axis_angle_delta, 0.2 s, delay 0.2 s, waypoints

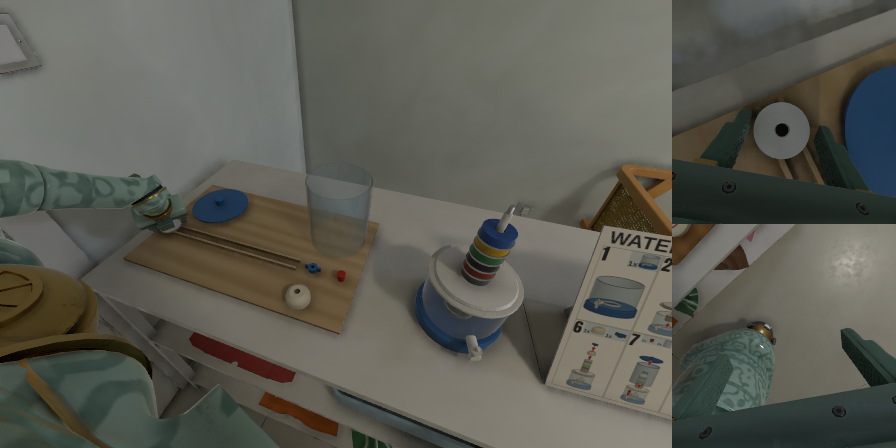R 296 -386 736, 0 0 -100, -13 -99 0, 110. L 336 770 815, 19 53 -82, 94 -34 0, 65. Base. Head 36 42. Camera 151 49 1336, 60 44 -67, 59 -81 0

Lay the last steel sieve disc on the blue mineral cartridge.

right position: 0.0 0.0 0.1
left position: 0.0 0.0 0.0; rotation: -0.33 -0.30 -0.90 0.9; gripper: 1.4
base: 0.0 0.0 0.0
head: -0.1 0.0
